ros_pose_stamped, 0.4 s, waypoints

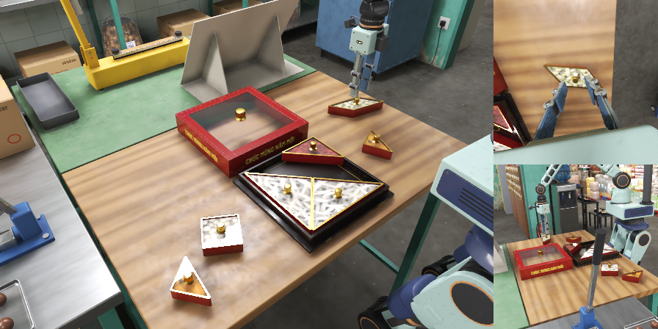R 547 -117 86, 0 0 -100, 24 -97 0, 44. Camera -163 701 656, 66 -39 -64, -52 -85 -2
pose: {position: {x: 0.5475, y: -0.1173, z: 0.0862}, orientation: {x: -0.993, y: -0.119, z: 0.002, w: 0.001}}
gripper: {position: 0.0440}

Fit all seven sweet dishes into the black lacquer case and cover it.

pose: {position: {x: 0.5484, y: -0.1160, z: 0.0564}, orientation: {x: -0.993, y: -0.119, z: 0.001, w: 0.001}}
gripper: {position: 0.0300}
